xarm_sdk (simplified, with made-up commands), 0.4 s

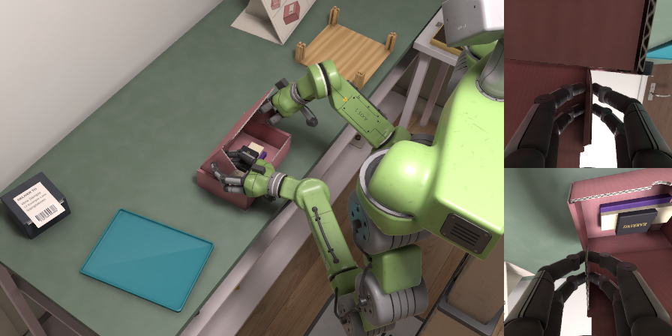R 535 -142 142, 57 -1 -82, 5 100 2, 0, tips 19 -7 146, 18 5 145, -18 6 147, -18 -6 145. L 541 65 119, 97 11 -20, -13 99 -6, 5, tips 18 10 146, 18 -11 147, -18 -12 146, -18 11 147. Base. Camera -34 810 1365, 33 -51 -80, -82 -57 3
right.set_servo_cartesian([535.1, -142.4, 142.1, 178.6, 34.8, 176.5])
right.set_gripper_position(0)
right.move_thumb(18.7, -6.8, 146.2)
right.move_index(18.4, 5.2, 145.1)
right.move_middle(-18.4, 6.3, 146.6)
right.move_ring(-18.4, -5.9, 145.3)
left.set_servo_cartesian([540.6, 64.6, 119.2, -161.8, 78.1, -154.7])
left.set_gripper_position(35)
left.move_thumb(18.4, 9.7, 146.0)
left.move_index(18.4, -11.5, 146.6)
left.move_middle(-18.4, -11.6, 146.3)
left.move_ring(-18.4, 11.3, 146.9)
base.move(0.0, 0.0, 0.0)

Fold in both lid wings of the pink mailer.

right.set_servo_cartesian([528.1, -141.7, 131.3, 178.3, 41.8, 177.6])
right.move_thumb(18.6, 21.9, 126.9)
right.move_index(18.4, -30.9, 118.2)
right.move_middle(-18.4, -33.8, 116.0)
right.move_ring(-18.4, 30.7, 119.1)
left.set_servo_cartesian([536.4, 61.9, 107.7, -133.5, 84.1, -127.8])
left.set_gripper_position(28)
left.move_thumb(18.3, 8.8, 145.0)
left.move_index(18.4, -11.9, 146.3)
left.move_middle(-18.4, -11.7, 146.2)
left.move_ring(-18.4, 11.7, 146.7)
base.move(0.0, -0.2, 0.0)
